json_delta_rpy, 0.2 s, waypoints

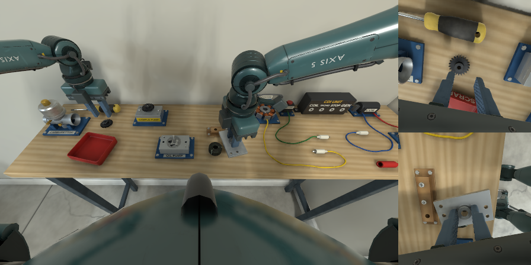R 381 -98 980, 5 -4 -100, -97 -23 -4, 23. L 511 341 961, -1 0 -100, -1 -100 0, 34. Base. Head 0 50. Camera 106 0 1336, 64 0 -77, 0 -100 0

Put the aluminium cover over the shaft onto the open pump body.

{"right": {"position": {"x": 2.5, "y": 20.9, "z": 5.0}, "rotation": {"roll": -1.1, "pitch": -0.6, "yaw": 9.1}, "grip": 0.00}, "left": {"position": {"x": 0.0, "y": 0.0, "z": -0.1}}, "base": {"forward": 0.0, "left": -0.1, "turn_left": 0.0}}
